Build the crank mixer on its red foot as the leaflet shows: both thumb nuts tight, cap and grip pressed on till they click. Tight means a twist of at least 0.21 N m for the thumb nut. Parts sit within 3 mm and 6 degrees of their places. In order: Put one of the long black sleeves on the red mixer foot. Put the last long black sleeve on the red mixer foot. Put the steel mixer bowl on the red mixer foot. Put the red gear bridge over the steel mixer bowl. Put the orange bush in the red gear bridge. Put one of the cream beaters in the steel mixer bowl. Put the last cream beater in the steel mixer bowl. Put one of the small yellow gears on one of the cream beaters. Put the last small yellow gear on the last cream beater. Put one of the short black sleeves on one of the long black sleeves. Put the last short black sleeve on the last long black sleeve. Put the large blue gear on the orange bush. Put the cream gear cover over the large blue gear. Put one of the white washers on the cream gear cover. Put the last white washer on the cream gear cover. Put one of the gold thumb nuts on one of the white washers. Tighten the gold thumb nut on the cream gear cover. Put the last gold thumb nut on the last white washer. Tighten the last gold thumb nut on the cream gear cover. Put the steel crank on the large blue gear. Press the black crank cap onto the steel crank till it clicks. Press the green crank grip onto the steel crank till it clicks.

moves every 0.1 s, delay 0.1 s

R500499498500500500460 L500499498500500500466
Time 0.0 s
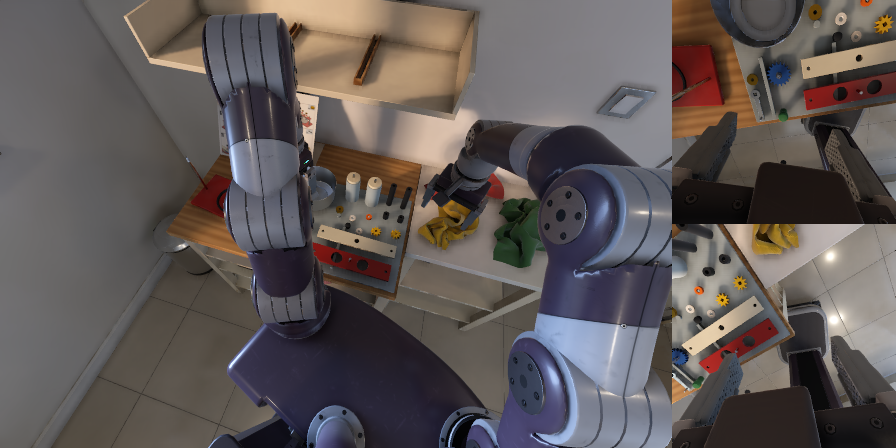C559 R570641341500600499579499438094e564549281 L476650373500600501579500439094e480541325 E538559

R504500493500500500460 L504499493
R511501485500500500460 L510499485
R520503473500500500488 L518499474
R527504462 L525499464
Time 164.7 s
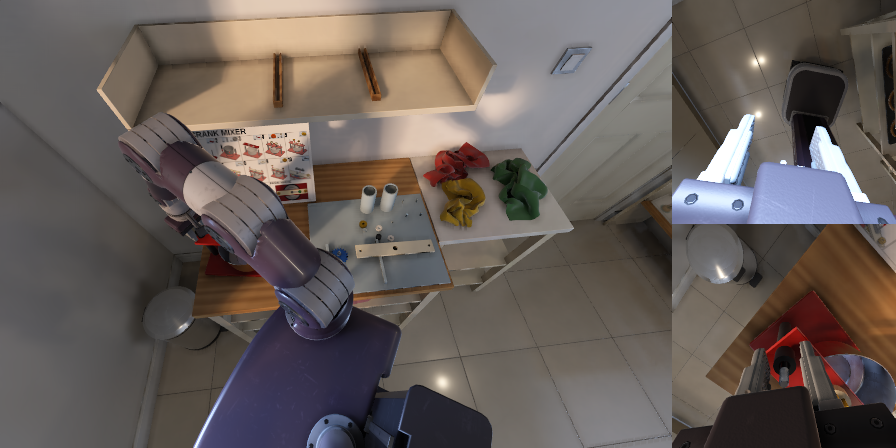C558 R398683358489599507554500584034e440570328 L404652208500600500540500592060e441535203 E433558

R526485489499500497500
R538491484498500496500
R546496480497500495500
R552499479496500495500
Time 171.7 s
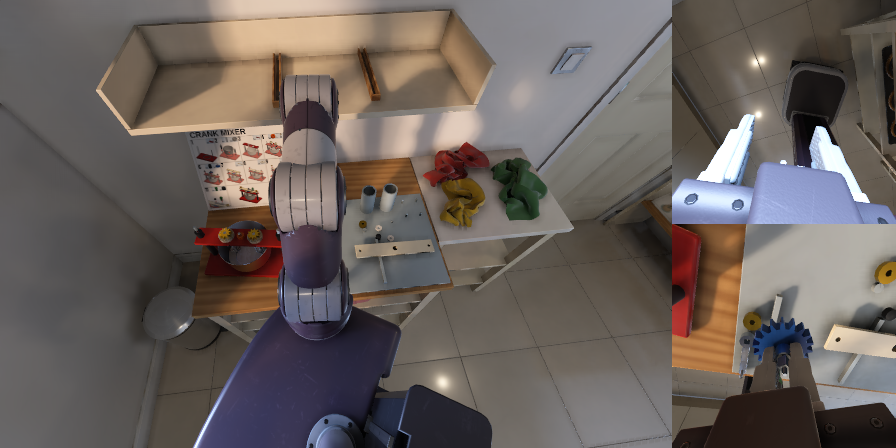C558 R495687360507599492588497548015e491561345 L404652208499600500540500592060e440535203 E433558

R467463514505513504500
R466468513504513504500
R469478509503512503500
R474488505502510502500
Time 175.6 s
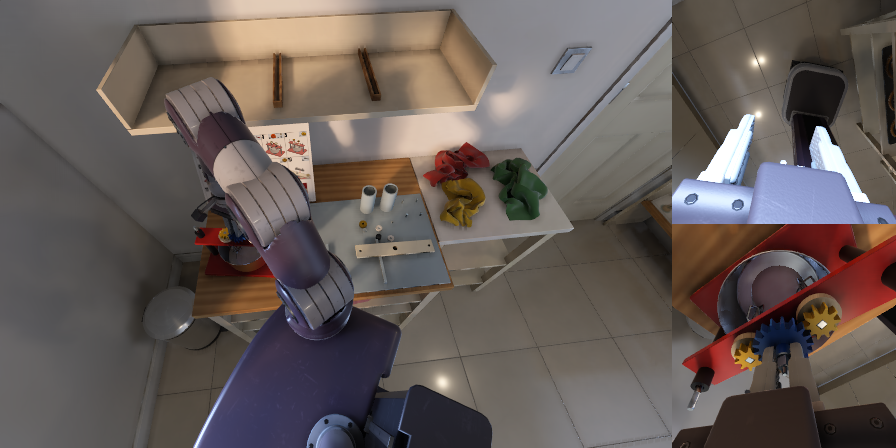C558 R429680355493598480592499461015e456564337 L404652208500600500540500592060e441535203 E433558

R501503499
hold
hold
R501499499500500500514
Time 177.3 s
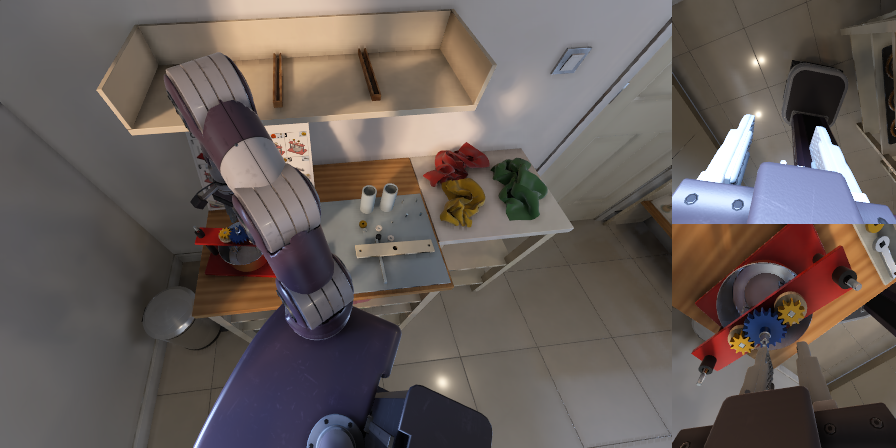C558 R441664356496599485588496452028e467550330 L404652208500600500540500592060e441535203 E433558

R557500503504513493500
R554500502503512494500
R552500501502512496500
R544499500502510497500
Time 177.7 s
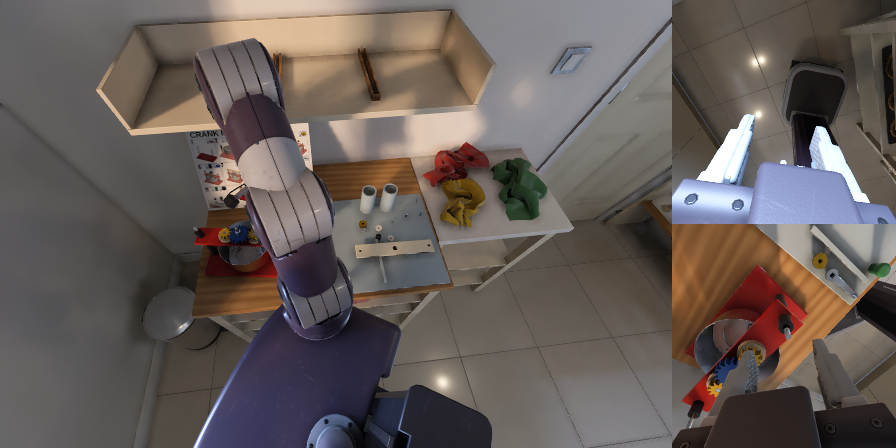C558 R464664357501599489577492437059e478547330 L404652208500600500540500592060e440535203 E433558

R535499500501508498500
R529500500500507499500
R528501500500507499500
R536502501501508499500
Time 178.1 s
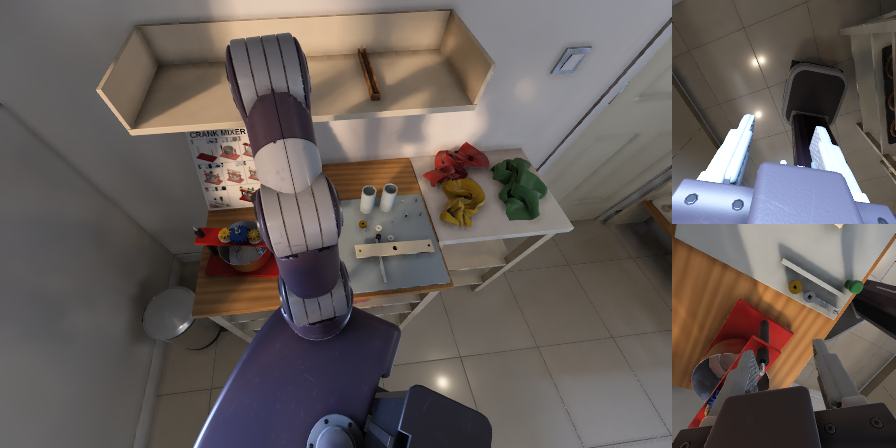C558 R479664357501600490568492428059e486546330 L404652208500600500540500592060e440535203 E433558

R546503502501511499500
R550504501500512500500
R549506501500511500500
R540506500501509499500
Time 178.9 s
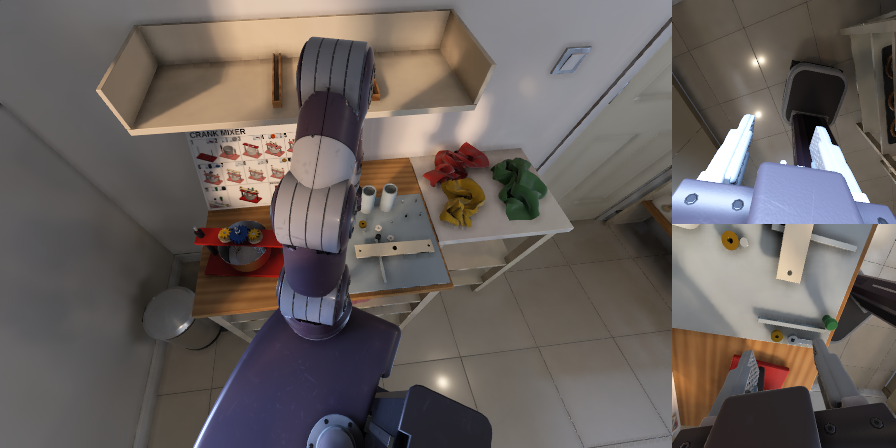C558 R511669358498600492547494412059e507549334 L404652208499600500540500592060e440536203 E433558

R544521502501510500500
R546528502502511500500
R544533501502511500500
R541537501502510499500
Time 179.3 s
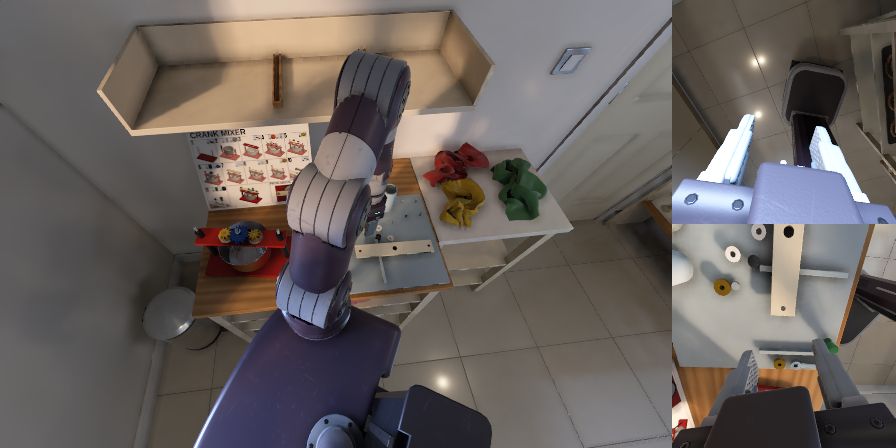C558 R529679359495600494533496406059e521559339 L404652208499600500540500592060e440536203 E433558

R538540501502509499500
R536540501503509500500
R534539501502509500500
R530534501502507499500
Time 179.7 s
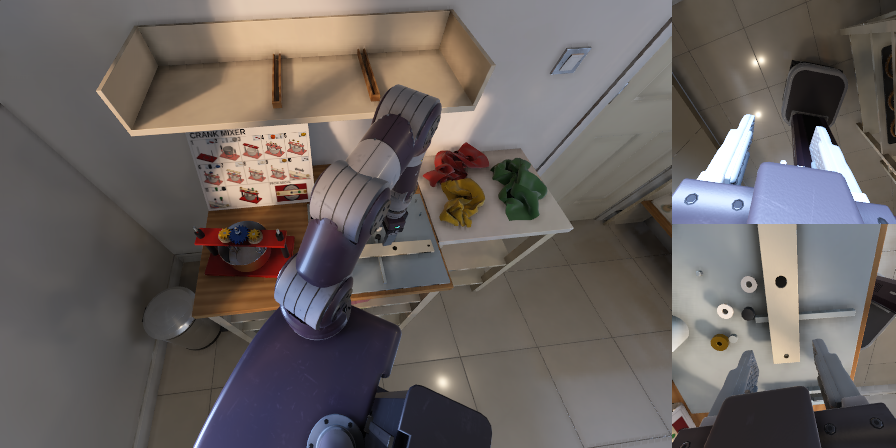C558 R545696359493600497520499402059e535575341 L404652208499600500540500592060e440536203 E433558

R525528500502506499500
R517520500502504499500
R511513500501503500500
R505506500
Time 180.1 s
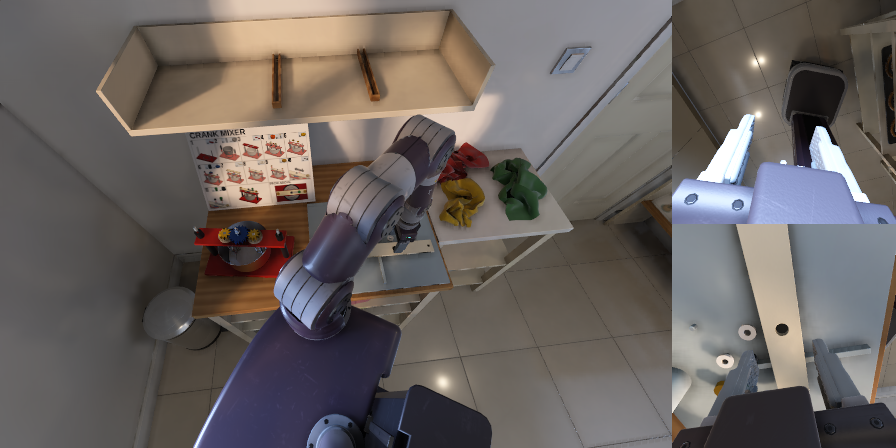C558 R554707360493600499512500401059e542585341 L403652208499600500540500592060e440536203 E433558

R501501499
hold
hold
hold
hold
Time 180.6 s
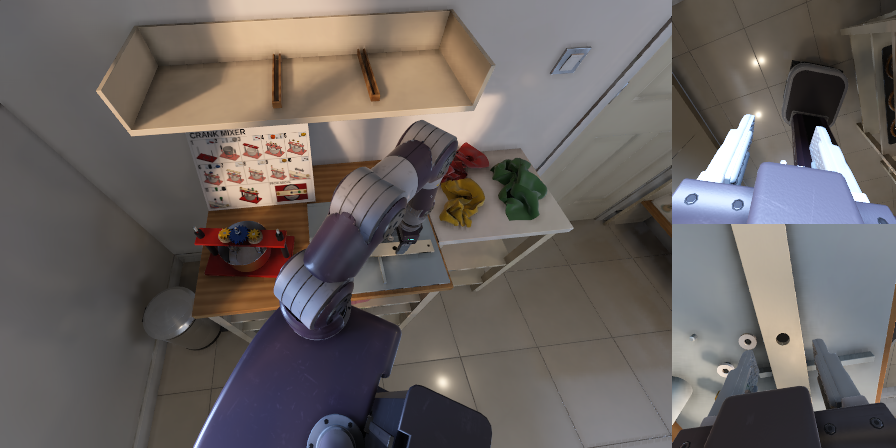C558 R555708360493600500511500401059e542585341 L403652208499600500540500592060e440536203 E433558

R499499500
R498499500
hold
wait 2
R499507499
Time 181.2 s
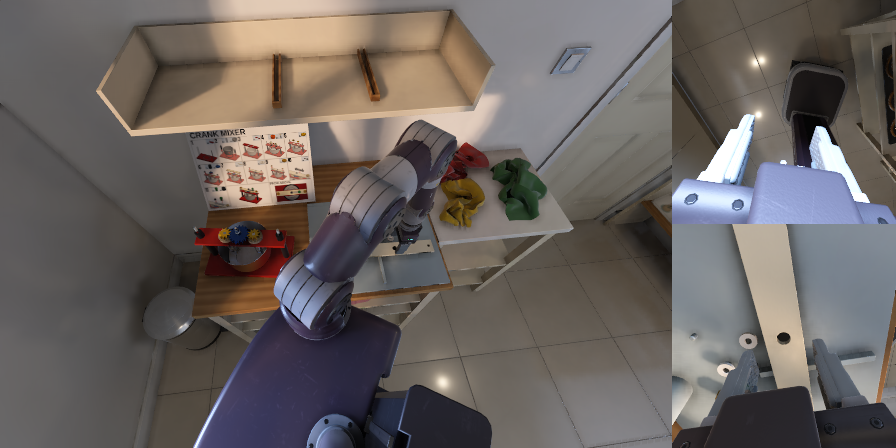C558 R555708360493600500511500401059e542585341 L404652208499600500540500592060e440536203 E433558

R499516500500500499500
R499520500
R499519499
R499514499
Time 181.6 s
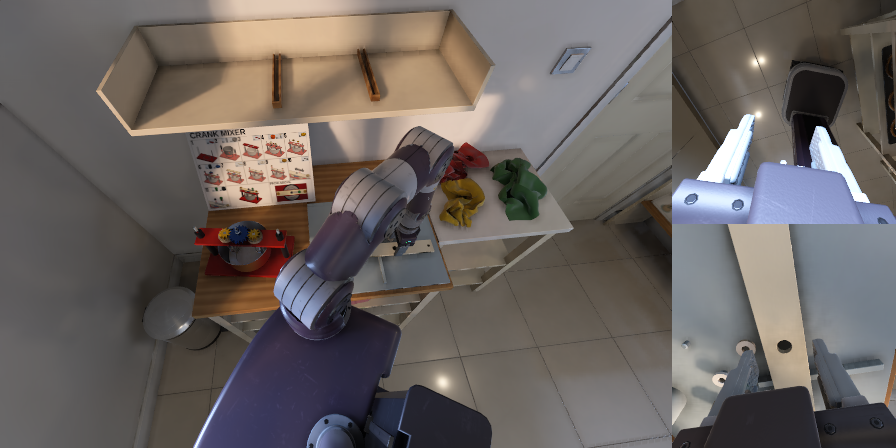C558 R555715360494600499511500401059e543593343 L403652208499600500540500592060e440536203 E433558

R499508499
R499503499
hold
hold
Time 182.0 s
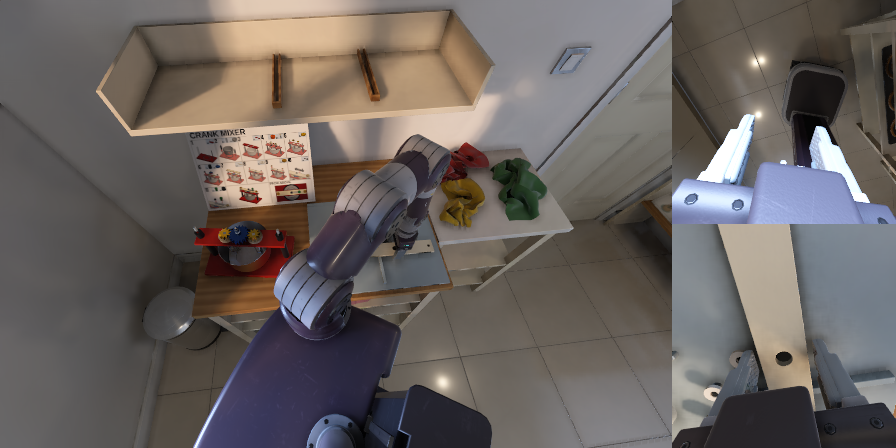C558 R555718360494600499511500401059e543595343 L403652208499600500540500592060e440536203 E433558

R499499500501500500460
R499499500500500500460
R500499499500500500460
R500499499500500500490
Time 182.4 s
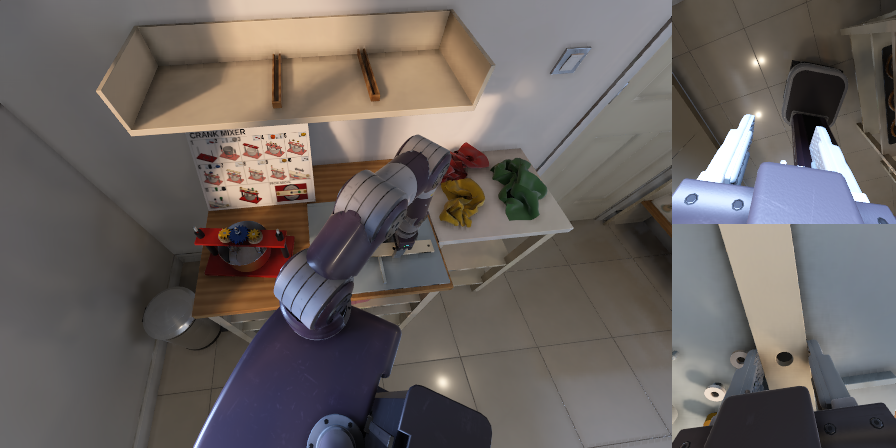C558 R555718360494600500511500401048e543595343 L403652208499600500540500592060e440536203 E433558

R499499499500500500490
R499499500500500500490
hold
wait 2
R499499499
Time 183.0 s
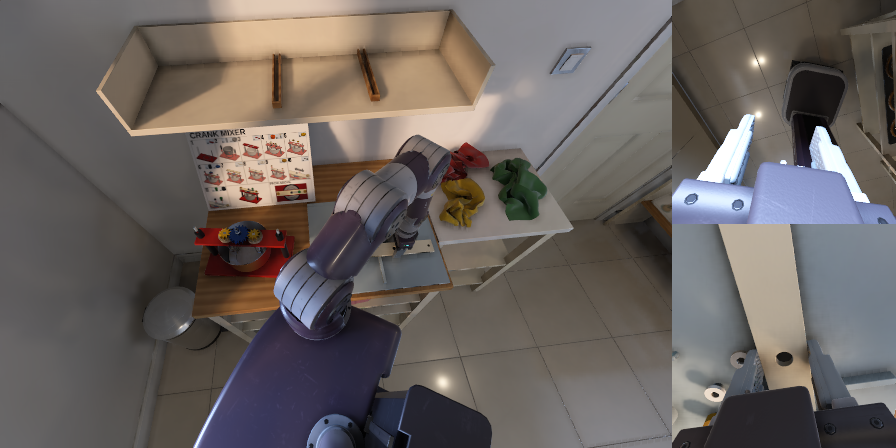C558 R555718360494600500511501401048e543595343 L404652208499600500540500592060e440536203 E433558

hold
hold
R498488499
R496478499
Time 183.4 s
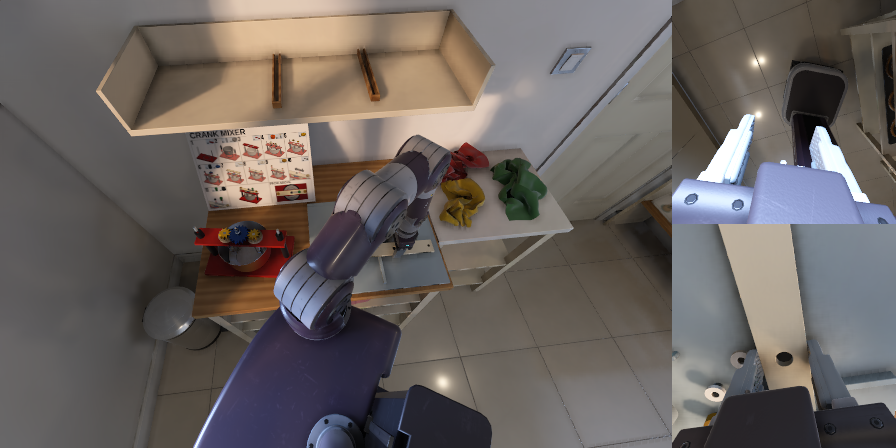C558 R554717360493600500511501401048e543593343 L403652208499600500540500592060e440536203 E433558

R487469499500501499500
R476464498
R467460498500501500500
R464460498
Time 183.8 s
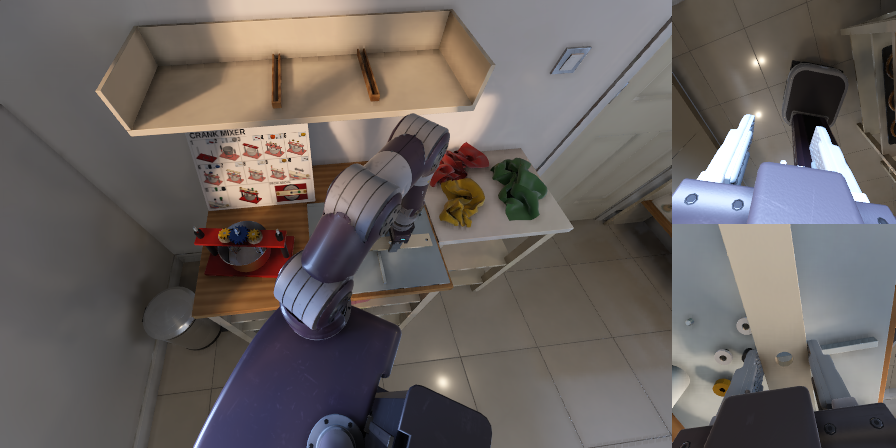C558 R546703360495600500510501401048e535579342 L403652208499600500540500592060e440536203 E433558

R462459498499501500500
R462459498
R463459498500501500500
R462460498
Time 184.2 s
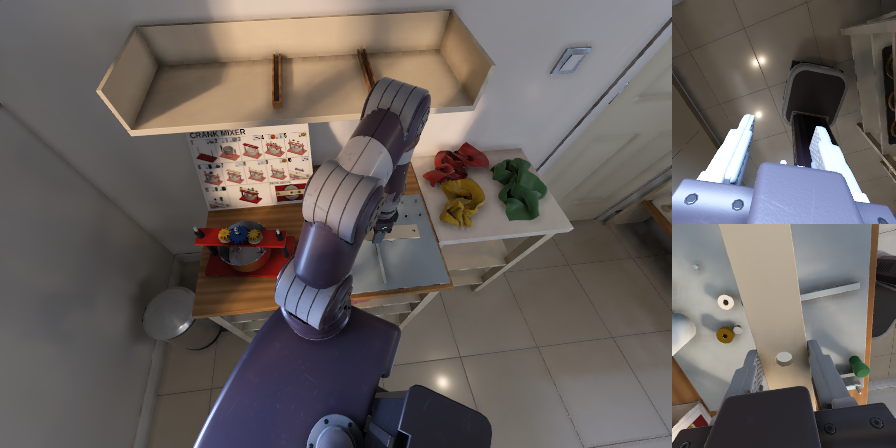C558 R530686359496600500508501400048e522562340 L404652208499600500540500592060e440536203 E433558

R458464498500501501500
R454469498499502501500
R451477498499502500500
R448484498500502500500
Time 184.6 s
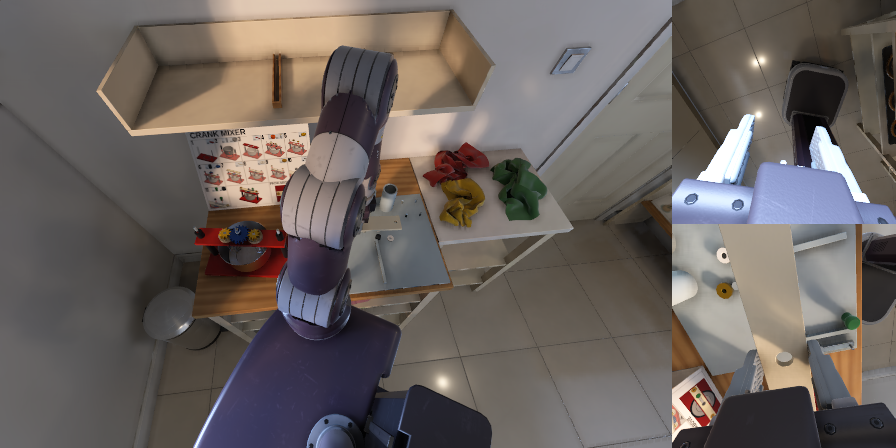C558 R512673359497600500506500400048e507550335 L404652208499600500540500592060e440536203 E433558

R446490497
R445495497500501500500
R445498498500502500500
R445498498
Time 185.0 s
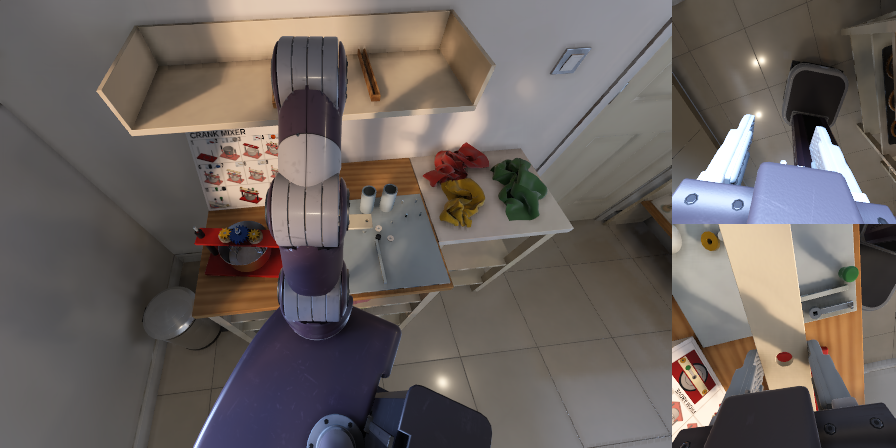C558 R489671358499600500503500400048e491548334 L404652208499600500540500592060e440536203 E433558

R444498497500501501500
R445498497500502501500
R444498498500502500500
R445499498500502500500
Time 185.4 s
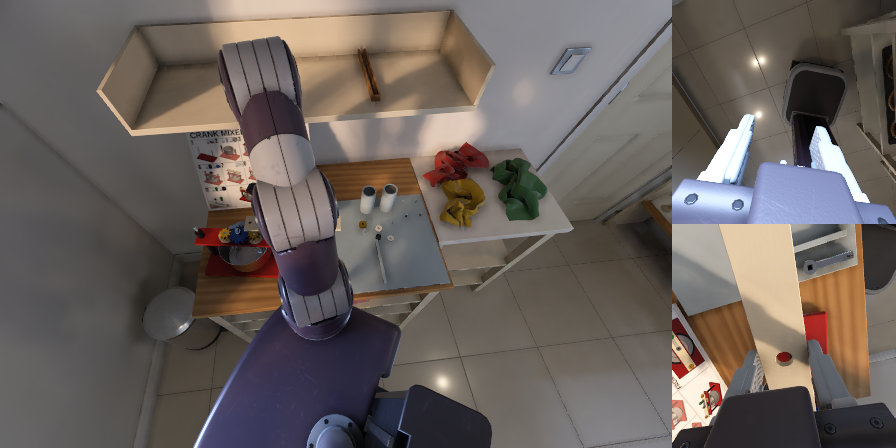C558 R466671357500600500500500400048e476549333 L404652208499600500540500592060e440536203 E433558

R445499497
R445498497500501501500
R447498497500502501500
R451499498500502500500
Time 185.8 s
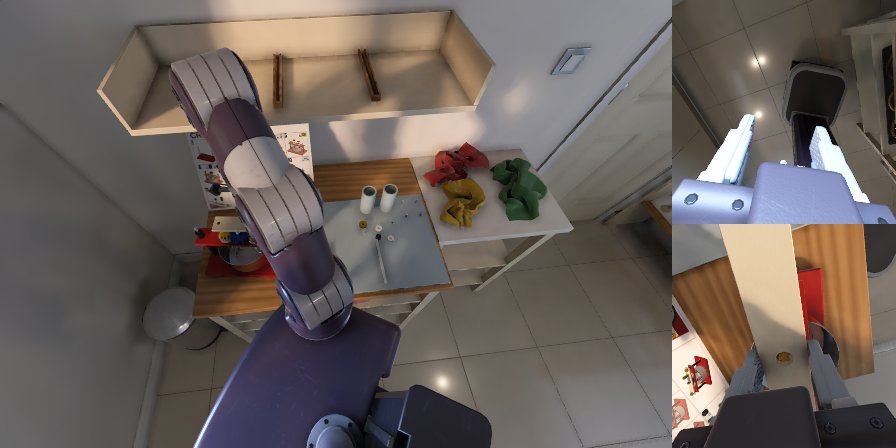C558 R443671357501600500497500400048e463552330 L404652208499600500540500592060e441536203 E433558

R460499498
R468499498
R480501498500501501500
R491503499
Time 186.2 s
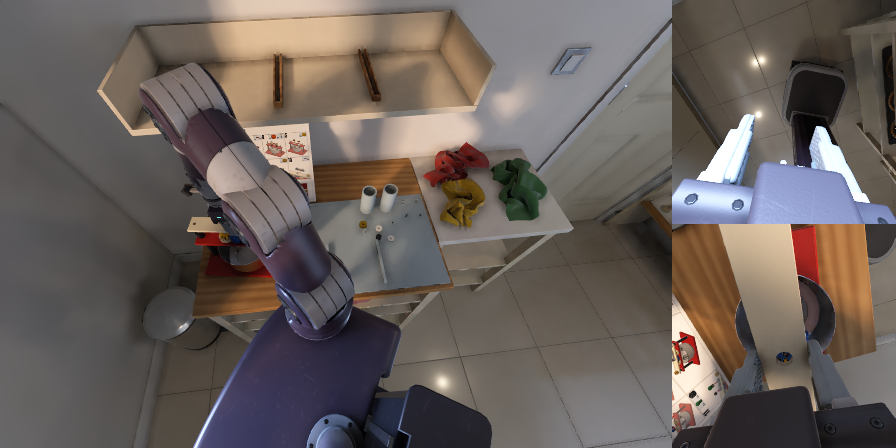C558 R430672356501600500496500400048e455555329 L404652208500600500540500592060e441536203 E433558

R497502500
hold
hold
hold
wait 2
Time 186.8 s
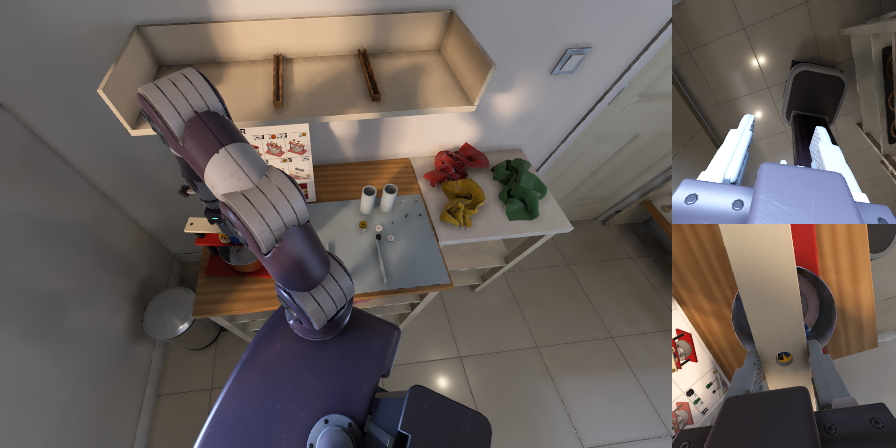C558 R429673357501600500496500400048e454556329 L404652208500600500540500592060e441536203 E433558

R503498498
hold
hold
hold
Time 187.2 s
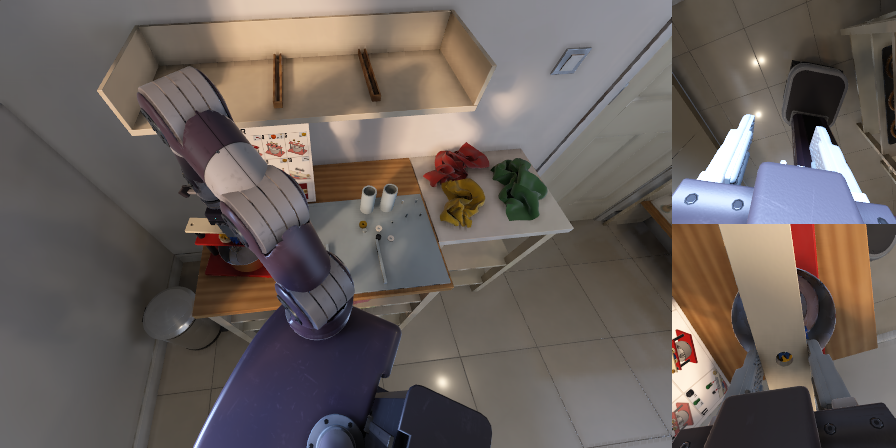C558 R429673356501600500496500400048e454556329 L404652208500600500540500592060e441536203 E433558

hold
R501501500
R501503499
R501504499
R501504499
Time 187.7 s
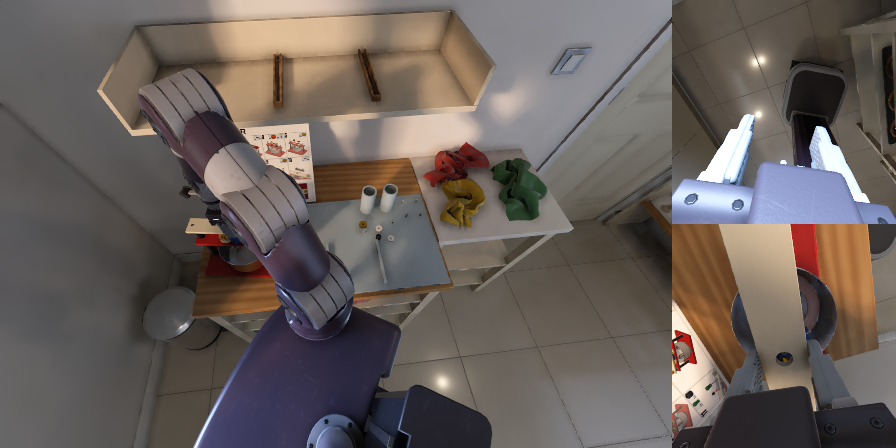C558 R429674356501600500496500400048e454557330 L404652208500600500540500592060e441536203 E433558

R501504499
R501503499
R501503499
R501503499
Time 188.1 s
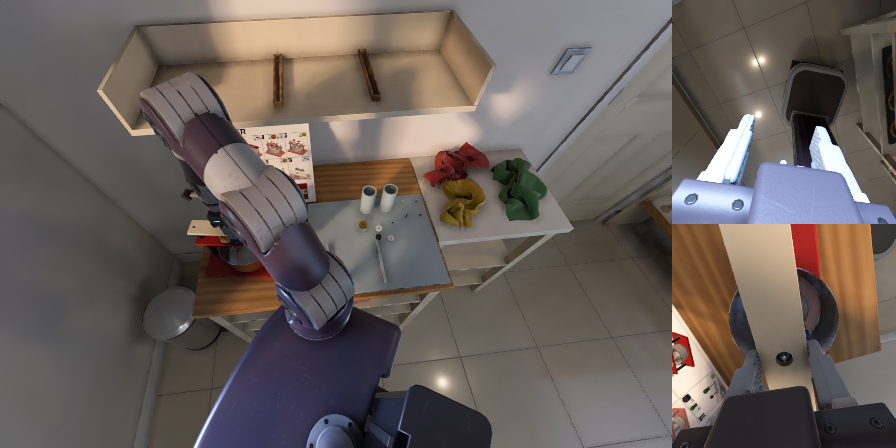C558 R429677356501600500496500400048e453559331 L404652208500600500540500592060e441536203 E433558

R501503499
R501503499
R501504499
R501504499
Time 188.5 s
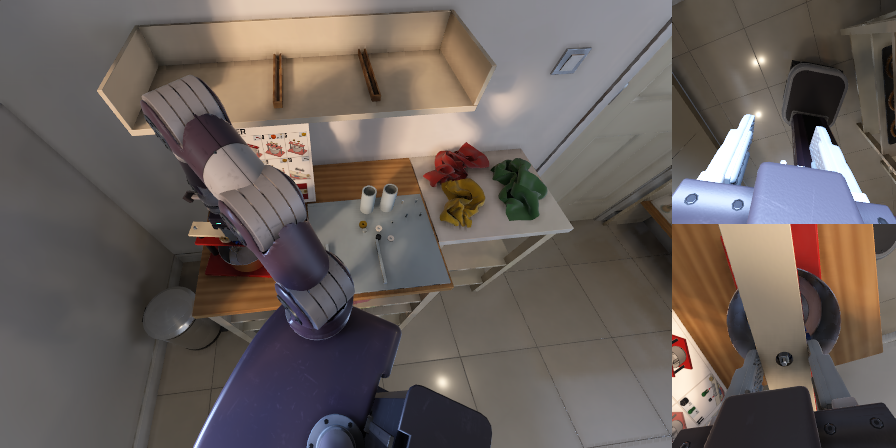C558 R429679356501600500496500400048e452560331 L404652208500600500540500592060e441536203 E433558

R501503499
R501503499
R501503499
R501503499
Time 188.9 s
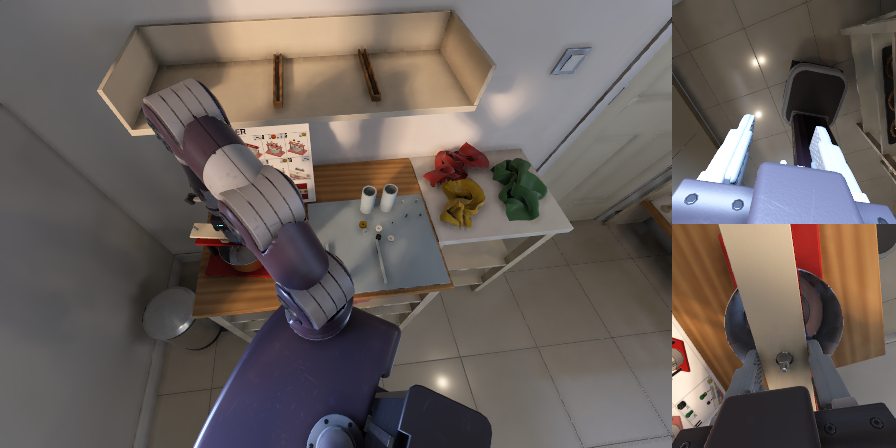C558 R429681356501600500496500400048e452562332 L404652208499600500540500592060e441536203 E433558

hold
hold
hold
R501500499500500500514
R501500499500500500510
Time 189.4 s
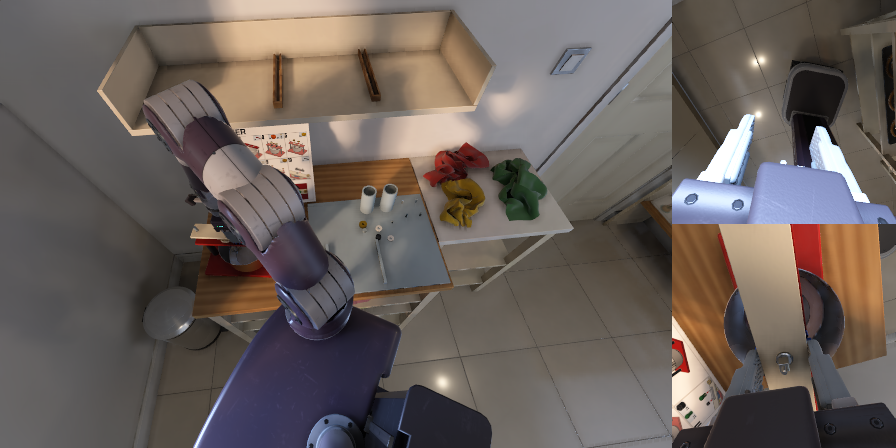C558 R429681356501600500496500400048e451562332 L404652208500600500540500592060e441536203 E433558

hold
hold
R501497500
R502489500
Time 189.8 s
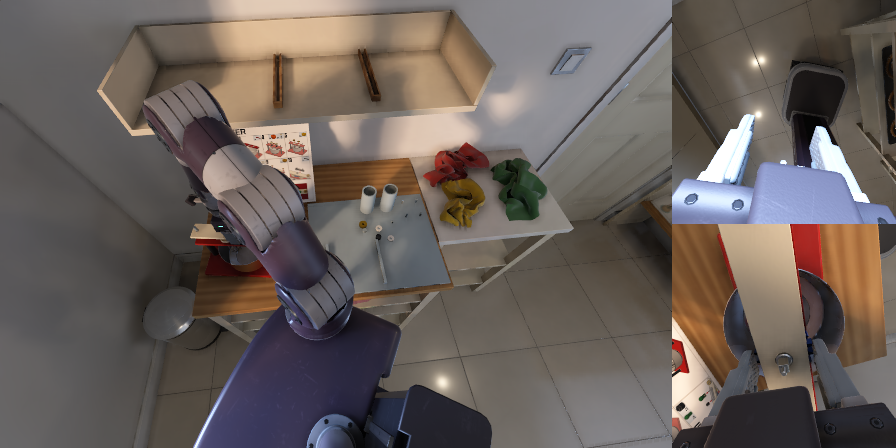C558 R429682356501600500496500400058e451562332 L404652208500600500540500592060e441536203 E433558

R504479500500499500500
R513474502500497500500
R523474504500494500500
R536483507499490500500
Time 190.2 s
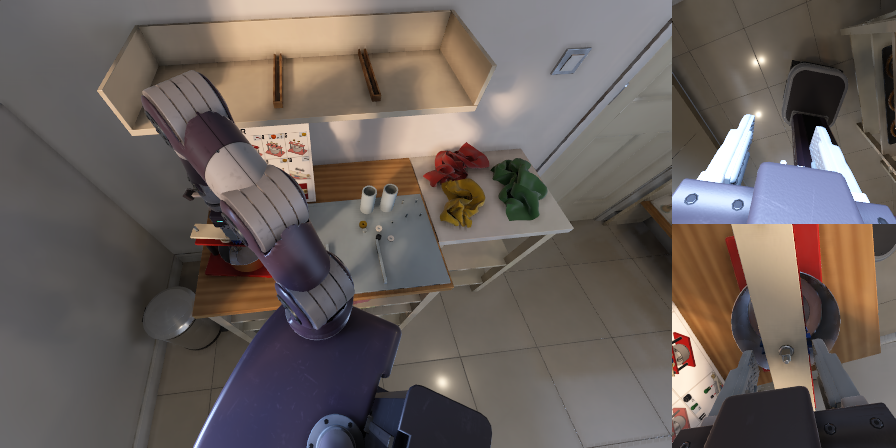C558 R433673357500600500499500400058e458555330 L404652208500600500540500592060e441536203 E433558

R547492511499488500500
R553498512500487500500
R555500512500486499478
R555499512500486499500
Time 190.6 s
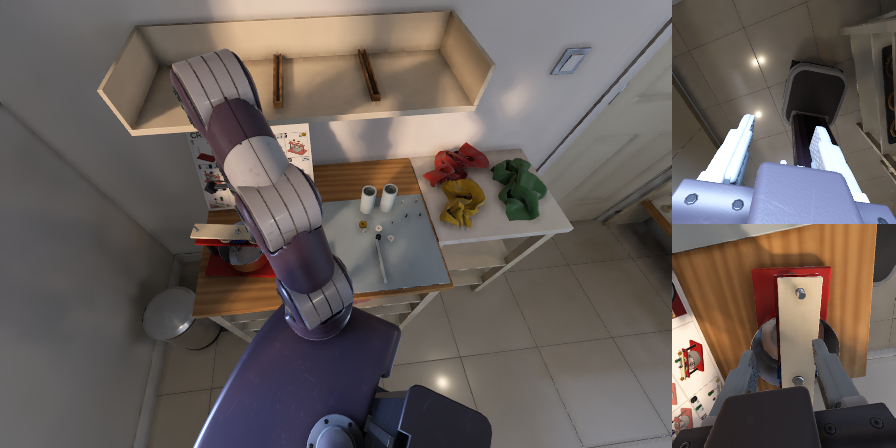C558 R452670361499600500517500401058e470551333 L404652208500600500540500592060e440536203 E433558

R555499512500486499500
R554500511501486499500
R554500511501486499500
R555499511500486499500
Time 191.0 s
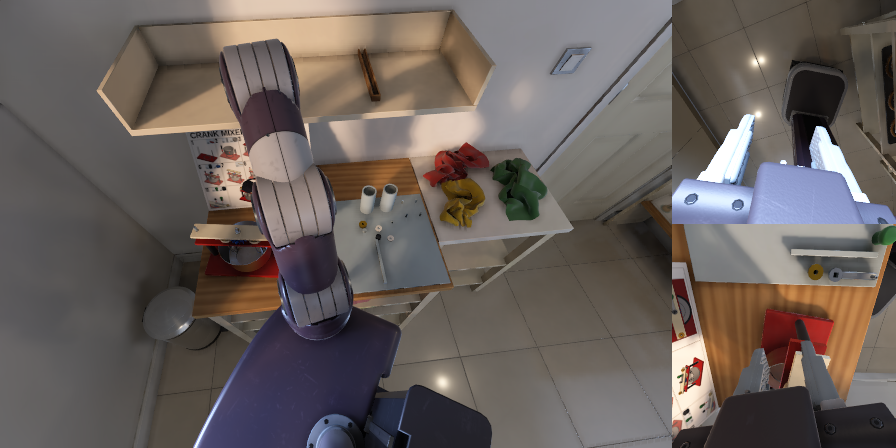C558 R475670366499600500537500407036e484550337 L404652208500600500540500592060e440536203 E433558

R555499512500486499500
R554502512500486499500
R553506512500486498500
R552513511501486498500
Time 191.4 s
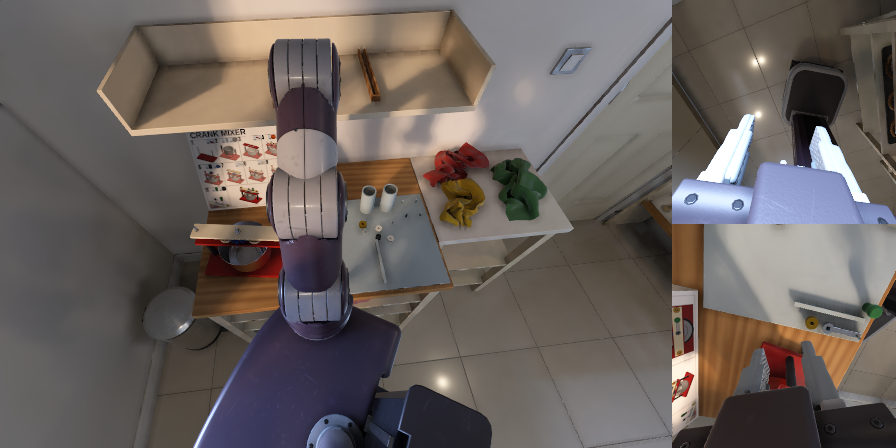C558 R498671372499600499556500417036e498552340 L404652208500600500540500592060e440536203 E433558

R549520510501487499500
R546527509500488499500
R542533509500489499500
R539537509501490499500
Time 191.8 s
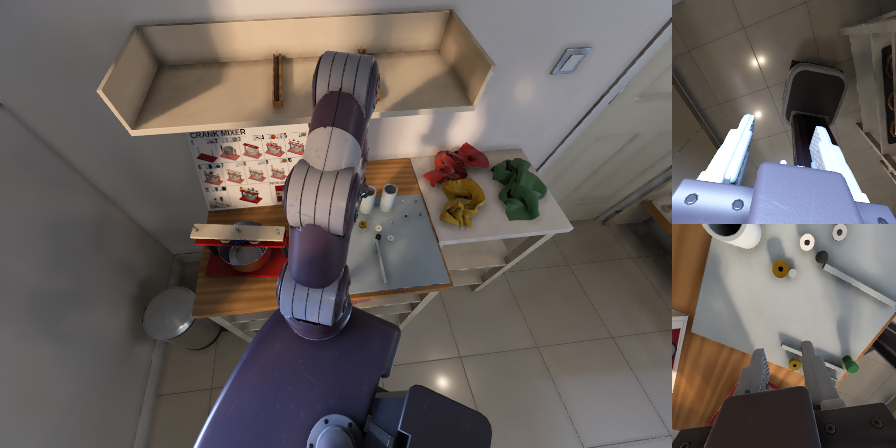C558 R518680376499600499570500429036e511562347 L404652208499600500540500592060e440536203 E433558

R538539508501491499500
R536539507501491498500
R534538507501491498500
R529532506501492499500
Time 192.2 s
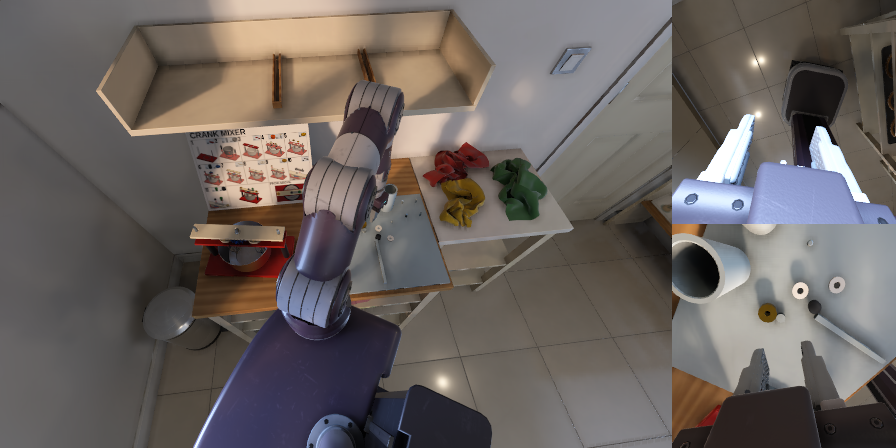C558 R533697379499600499579500439036e523579352 L404652208499600500540500592060e440536203 E433558

R524526505501494499500
R517518503501496499500
R510511502501497499500
R505505501
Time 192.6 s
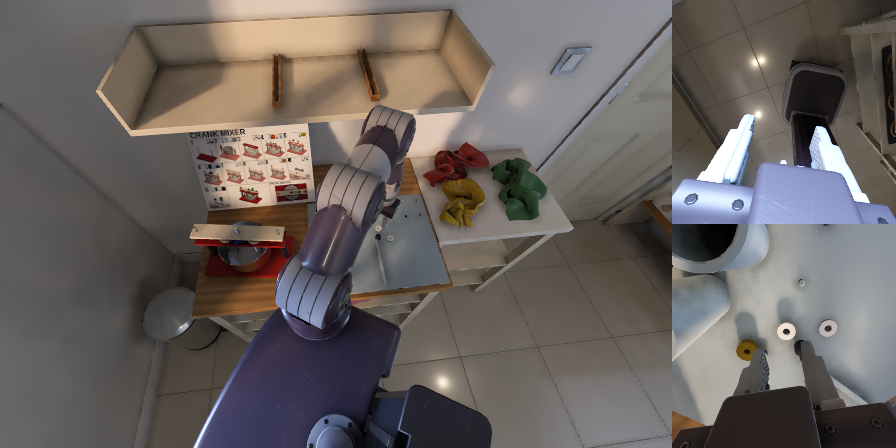C558 R542707381500600499584500446036e528588353 L403652208499600500540500592060e440536203 E433558

hold
hold
hold
hold
hold
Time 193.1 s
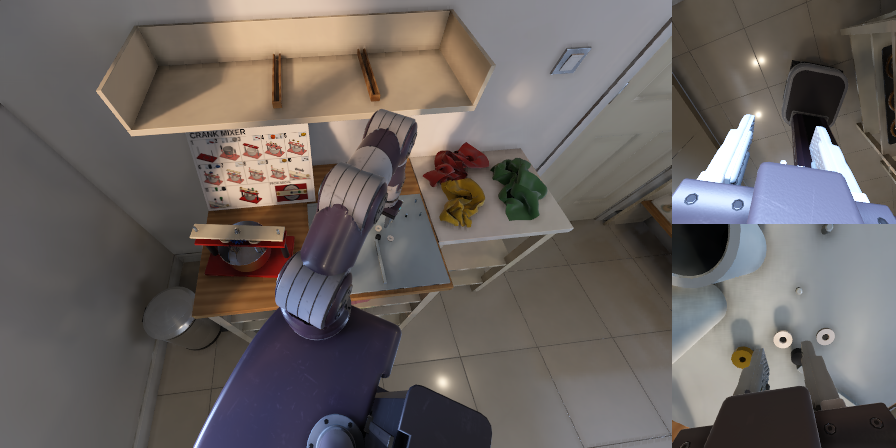C558 R543708382500600500585500447036e528588354 L403652208499600500540500592060e440536203 E433558

R498499500
hold
hold
hold
R499508499
